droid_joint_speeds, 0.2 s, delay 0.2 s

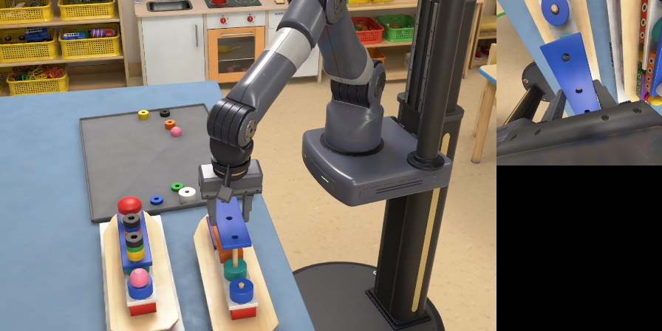R joints -38 49 61 -7 78 -41, 496 308 174, -2 -18 -98, 99 -15 1, 53. Torso joints 517. Base. Camera 794 1232 865, -29 -81 -51, -94 34 0

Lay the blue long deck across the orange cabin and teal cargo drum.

[0.00, 0.05, 0.03, 0.00, -0.07, 0.01, 0.62, 0.000, 0.000, 0.000, 0.00]
